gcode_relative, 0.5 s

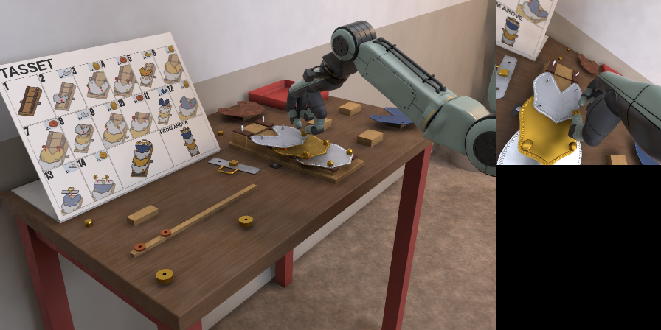R 539 -10 849, 0 0 -100, 98 -20 0, 12, tips 22 35 129, 23 78 130, 8 52 89, -13 48 79. Base. Camera -190 783 1277, 69 -58 -43, -65 -76 -1

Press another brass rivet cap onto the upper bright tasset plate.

G91 G1 X66.9 Y25.8 Z25.1 A0.0 B0.0 C0.0 S12.0
